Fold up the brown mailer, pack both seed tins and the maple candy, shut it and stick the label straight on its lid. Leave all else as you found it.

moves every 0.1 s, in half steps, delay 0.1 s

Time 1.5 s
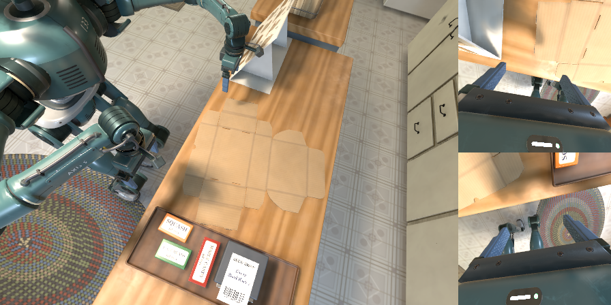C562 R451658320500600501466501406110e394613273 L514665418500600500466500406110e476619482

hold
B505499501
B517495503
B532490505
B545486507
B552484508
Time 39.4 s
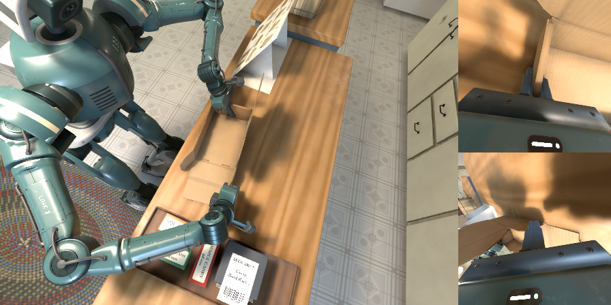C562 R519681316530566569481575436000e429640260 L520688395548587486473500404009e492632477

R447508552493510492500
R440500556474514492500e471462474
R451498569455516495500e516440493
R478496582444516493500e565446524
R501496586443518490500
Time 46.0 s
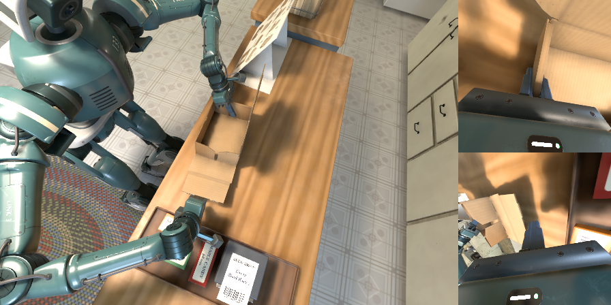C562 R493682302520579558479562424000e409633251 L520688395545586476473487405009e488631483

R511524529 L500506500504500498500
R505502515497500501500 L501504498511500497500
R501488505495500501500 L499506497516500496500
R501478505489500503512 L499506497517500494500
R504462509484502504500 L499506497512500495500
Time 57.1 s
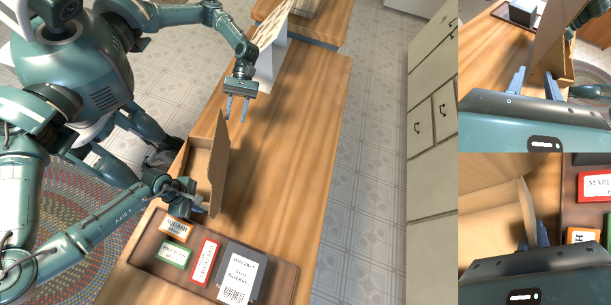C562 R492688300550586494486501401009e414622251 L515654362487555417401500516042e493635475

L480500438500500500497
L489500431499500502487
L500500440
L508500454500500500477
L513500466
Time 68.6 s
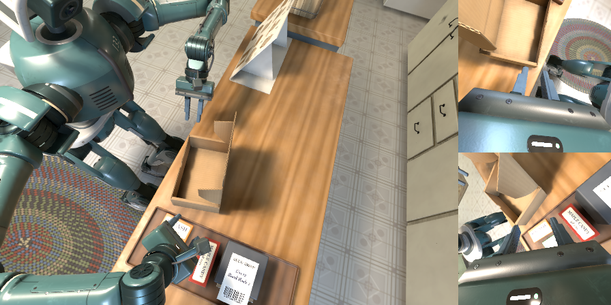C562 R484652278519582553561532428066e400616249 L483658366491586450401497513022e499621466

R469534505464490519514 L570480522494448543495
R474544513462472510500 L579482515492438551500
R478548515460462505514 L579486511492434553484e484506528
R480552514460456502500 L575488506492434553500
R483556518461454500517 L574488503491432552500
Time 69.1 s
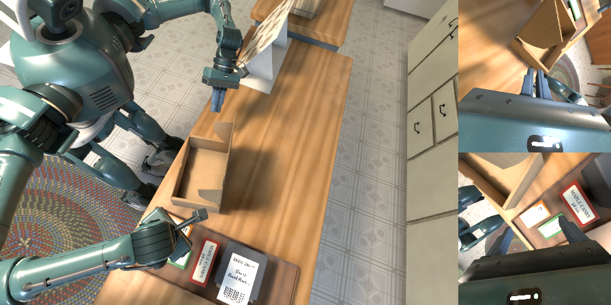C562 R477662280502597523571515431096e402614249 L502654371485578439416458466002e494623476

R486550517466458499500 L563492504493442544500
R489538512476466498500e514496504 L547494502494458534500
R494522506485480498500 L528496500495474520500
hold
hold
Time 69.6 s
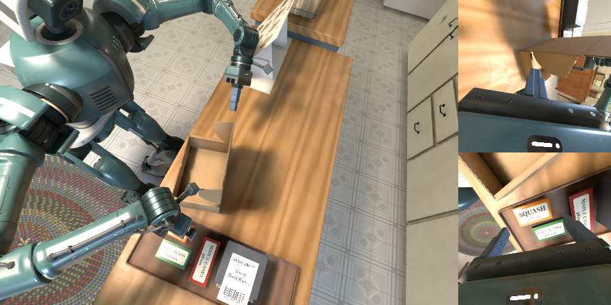C562 R474672283500600500588500453110e407614250 L515652372488570430452434442000e492624478

R498500499
hold
hold
R496538502500492500500
R494574506500486500500
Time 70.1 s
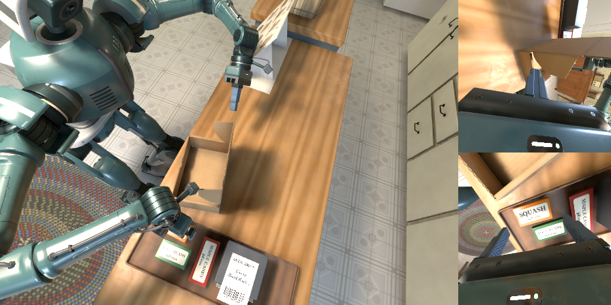C562 R474673283500600500588500453110e407614250 L515652372488570430452434442000e492624478

R494576506 L501500498502500501500
R499550502500496500500
R500526500
R500514500500500500480
R500506500
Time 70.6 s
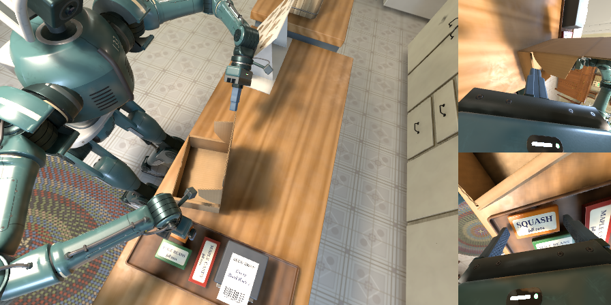C562 R473687284500600500591500458110e408618250 L515652371488571430452434442000e492624478

R500506500
hold
R500498500
R501472503
R502440508
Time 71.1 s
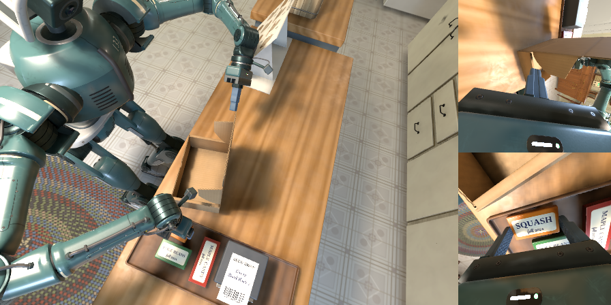C562 R473687284499600500591501458094e408619250 L515652371488571430452434442000e492624478

R504414525e505466503
R504410537500504500500
R492432521500526500500
R478460494500550500500
R470480476500570500500
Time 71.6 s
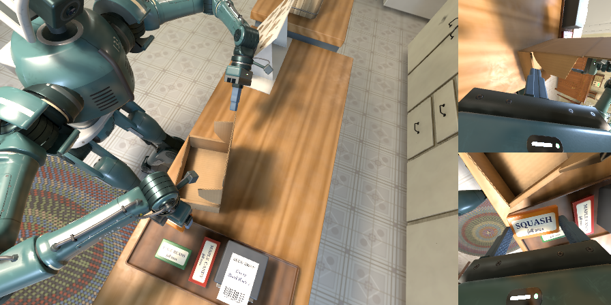C562 R472668289500600500585500447094e409612250 L515652372488571430452434442000e492625478

R471486479500580500500
R481492496500584500500
R494498518500586500500e504494500
R508502558500586500500e537482508
R518502593501584498500e568474518
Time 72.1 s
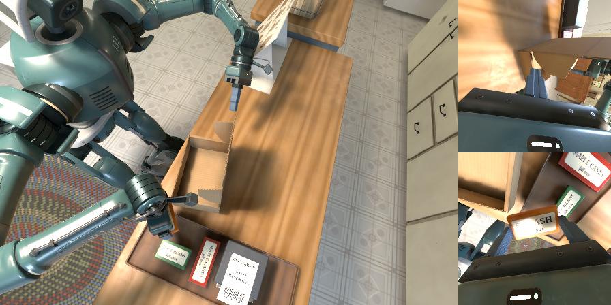C562 R467666288499600500528500404094e403612249 L515652371488571430452434442000e492624478

R522502619501570498500
R526502628501550498500
R543504631501528498500
R561504623e622482573
R569504604e605486574
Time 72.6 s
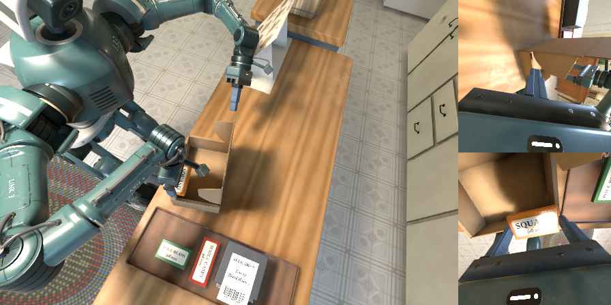C562 R476667319500600500482500402094e428606258 L515652371488571430452435442000e492624478

R564504581e581492567
R540502546503500499500
hold
hold
hold
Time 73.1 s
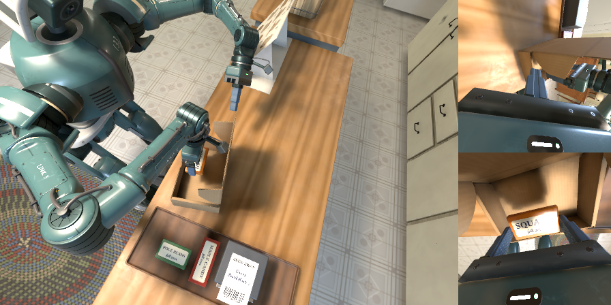C562 R487667333500600501482501402094e445605271 L515652371488571430452435442000e492624478

R512548500
R520594498
R518604497500498500500
R513576498
R504550500
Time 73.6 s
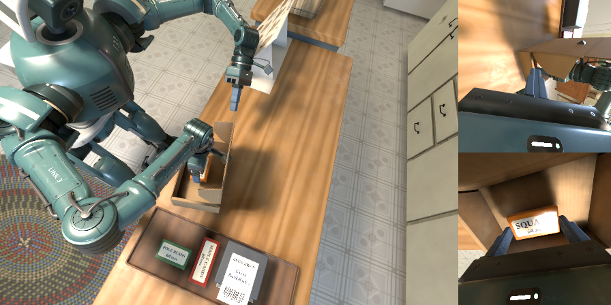C562 R490684332500600501483501401094e448612272 L515652371488571430452434442000e492624478

R502530501
R500516500
R500510500500500500516
R500506500e500496500
R500498500e501488503
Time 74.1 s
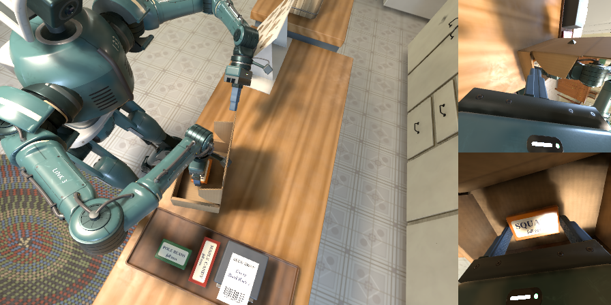C562 R490689333500600501483501401102e449616272 L515652371488571430452434442000e492624478

R500466500e495476497
R496442500
R486412496
R470398492
R453422473
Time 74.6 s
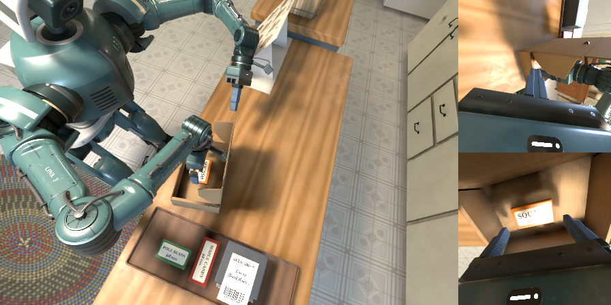C562 R488676332500600501483501401110e447610272 L515652371488571430452434442000e492624478

R439462449
R433488415e411498435
R437492392499500502500e390504430
R453494381e389514441
R470498379e395520454
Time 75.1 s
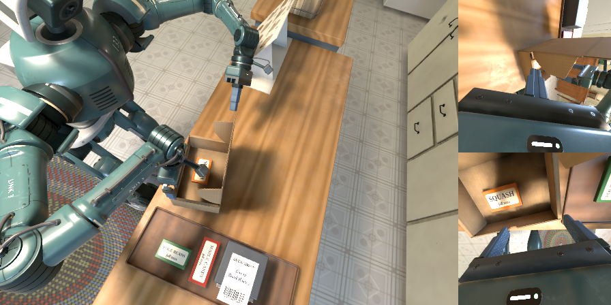C562 R473667314500600501483501401110e427606258 L515652371488571430452434442000e492624478

R479500377
R482500379499502502496
R487502391499504502500
R496508403497508501488
R511518409497516501500
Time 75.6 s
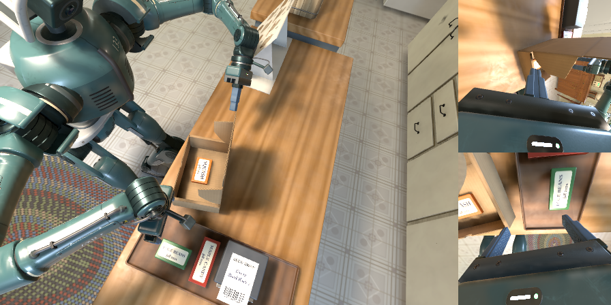C562 R468667284500600501482501402102e403612249 L515652371488571430452434442000e492624478

R522528413500524500479
R526528432500524500500
R523522451498520499500
R514512476
hold
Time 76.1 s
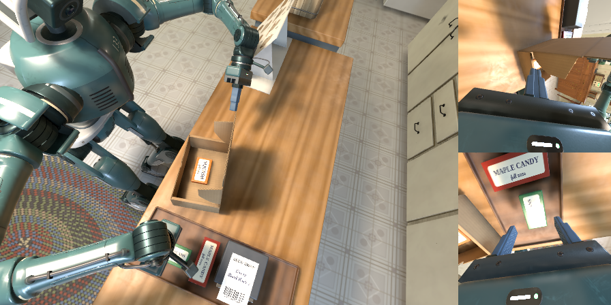C562 R473673266500600501464501407076e400615249 L515652371488571430452434442000e492624478

R500500500500500500500
hold
R502506501500500500497e502492501
R505540503
R508572502499500502497
R506574501
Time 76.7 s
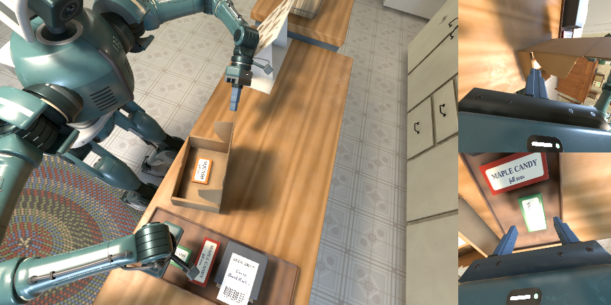C562 R473676266500600500464501407073e401615249 L515652371488571430452434442000e492624478

R504550500
R500526500
R498514499501500498480
R500508500
R500504500500500500500
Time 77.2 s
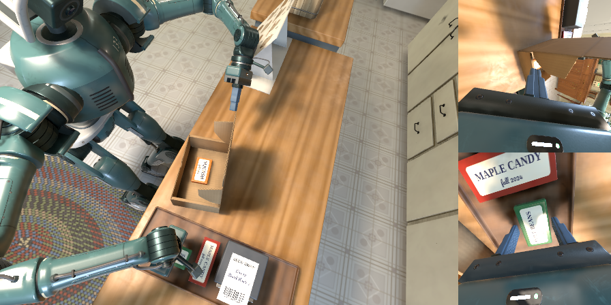C562 R474688266500600500464500407062e403618249 L515652371488571430452434442000e492624478

hold
R500498500
R499474502
R500442507
R505416528
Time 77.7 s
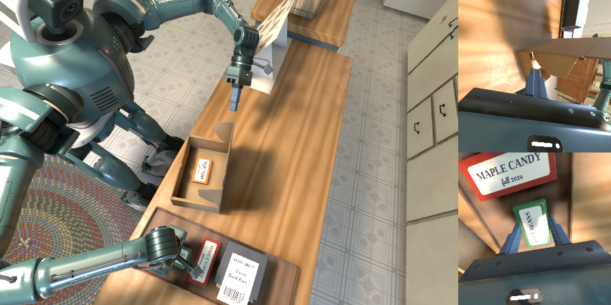C562 R474685266500600500464500407055e403618249 L515652371488571430452434442000e492624478

R505410547500496500500e511466504
R500432548500482500500e511472504
R489462540500462500500
R476482534500440500500
R470488531499424502500
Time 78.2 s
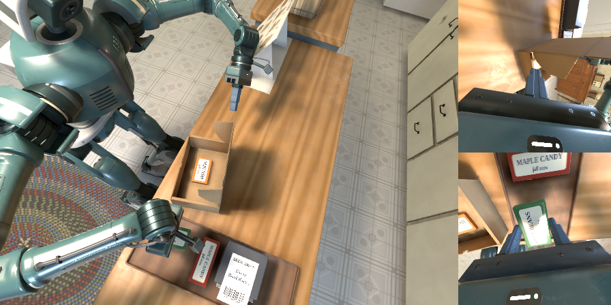C562 R473669276500600500482500402055e404612249 L515652371488571430452434442000e492624478

R472490532499416502500
R478494534501416503500
R489496540502418501500
R499498546500420500500e520488505
R508500555500418500500
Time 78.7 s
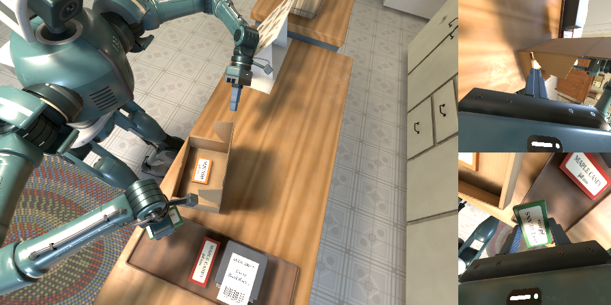C562 R468667286500600500553500415055e402613249 L515652371488571430452434442000e492624478

R510500563500416500500
R511502573502418501500
R513502581502422501500
R515502587500442500500
R521502593500464500500e581482535
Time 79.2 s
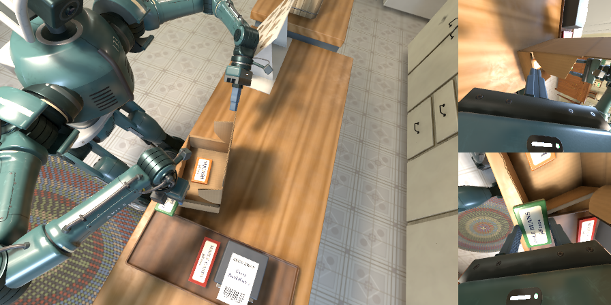C562 R471667304500600500596500471055e415610252 L515652371488571430452434442000e492624478

R540504604500482500500e600482551
R560504608e611482568
R567504601
R560504581
R537502544
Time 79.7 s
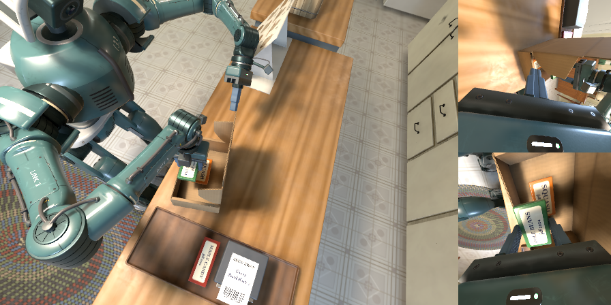C562 R484668330499600499599501483055e441606266 L515652371488571430452434442000e492624478

R516500516
hold
hold
R513538494
R524574491503498499500
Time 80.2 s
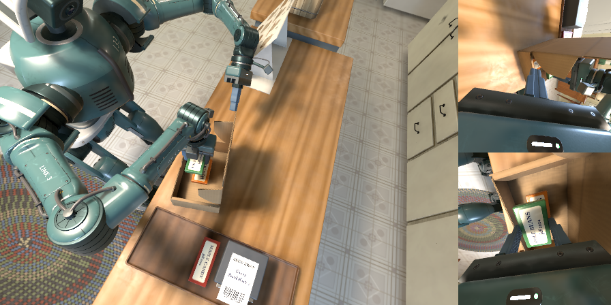C562 R487669333500600499598500483055e446607272 L515652371488571430452434442000e492624478

R521578491
R512556495
R504536498
R501522498e502506501
R500510500e502496504
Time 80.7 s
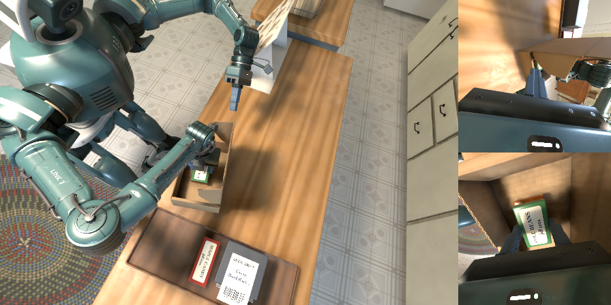C562 R491685332500600501599500484055e448616272 L515652371488571430452434442000e492624478

R500502500500500500517e502496504
R500498500
R500490500
R497470501
R494446499
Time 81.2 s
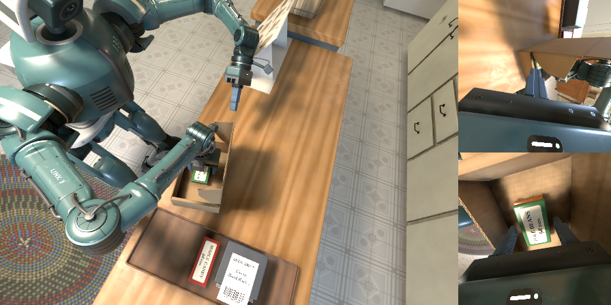C562 R491684332500600501599500483072e448615272 L515652371488571430452434442000e492624478

R480424495
R460420489
R440442461
R429472427e418486439
R436490399e398498432
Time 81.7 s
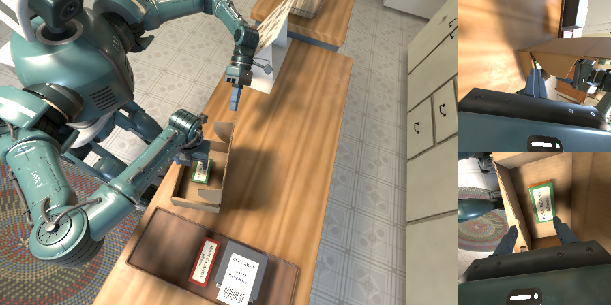C562 R481668326501600501599500483072e441608266 L515652372488571430452434442000e492624478

R449494388499500502500
R463498380
R475498379
R479498380
R487500386499502502500
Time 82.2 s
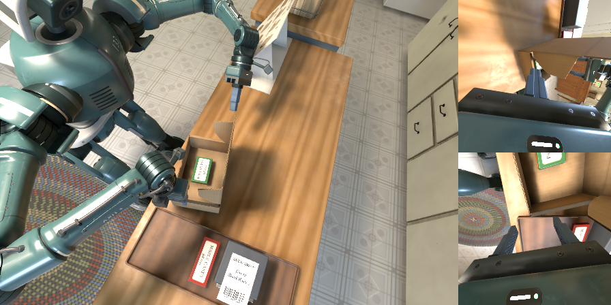C562 R470666297500600501599500484072e413611252 L515652371488571430452434442000e492624478

R507506396499506502500
R534512404499510502496e488502497
R567520412498514499500e531496506
R590524420498518499494
R591526435500520500500
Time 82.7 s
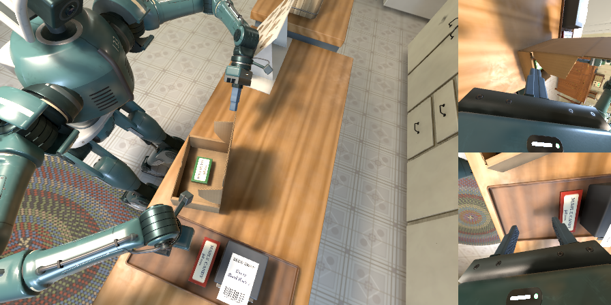C562 R478669271500600501597500476064e405613249 L515652371488571430452434442000e492624478

R579522451498518499500
R549512475498510499500
hold
R503500502
R502500501
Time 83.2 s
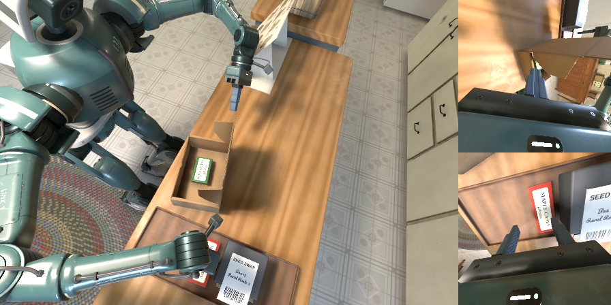C562 R491673262500600501594501466064e417614252 L515652371488571430452434442000e492624478

R504506500500500500497
R518530497
R535556492500498500497
R535560492
R524544495e520510509
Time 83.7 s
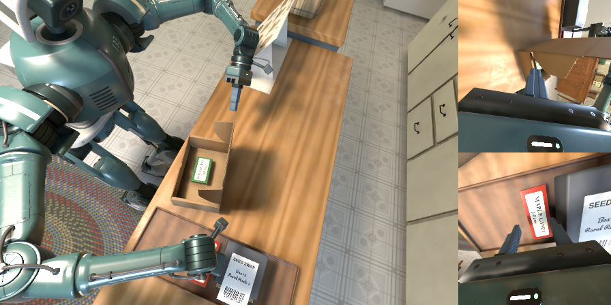C562 R495680261499600501594501467058e421616253 L515652371488571430452434442000e492624478

R511532497
R508536498
R506534497
R505524496502500501493
R505518496
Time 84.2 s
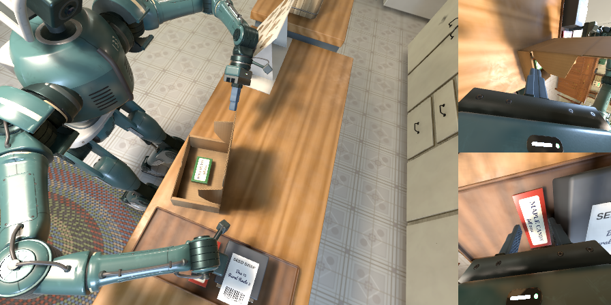C562 R497686261501600500594499467055e423619254 L514652372488571430452434442000e492624478

R503514499
hold
R500510500
R495488501
R486460508
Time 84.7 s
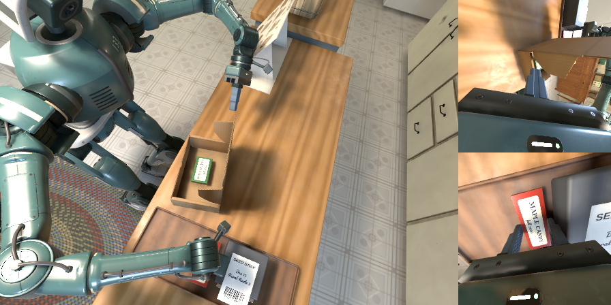C562 R497686260501600500594499467050e423619254 L515652372488571430452434442000e492624478

R480422530
R473408551e478462494
R447426560499498502500e460466489
R416458558499494502500
R392476556500492500500
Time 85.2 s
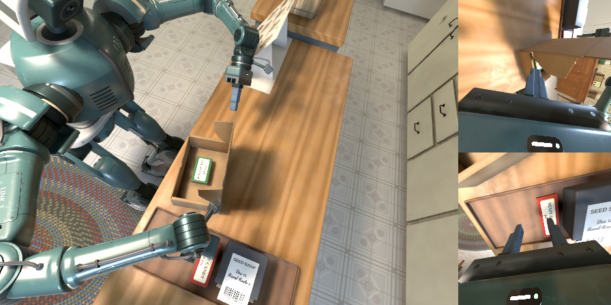C562 R488669271500600500595500468049e418612253 L515652371488571430452434442000e492624478

R389484556500490500500
R420490563501490503500
R460496574501488503500
R495500594502486501500e544482512
R512504615502486501500
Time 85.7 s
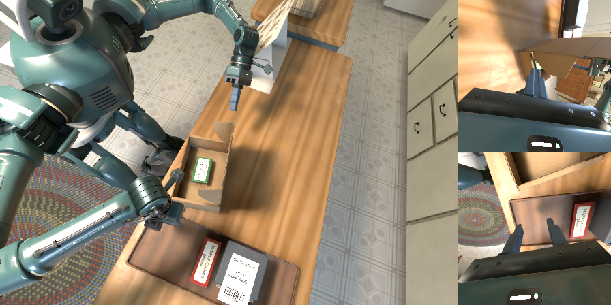C562 R469666288500600500597500477049e404613249 L515652371488571430452434442000e492624478

R520502625500490500500
R525504625500494500500
R543504622
R561506614e615486569
R566506598503500499500e598488570
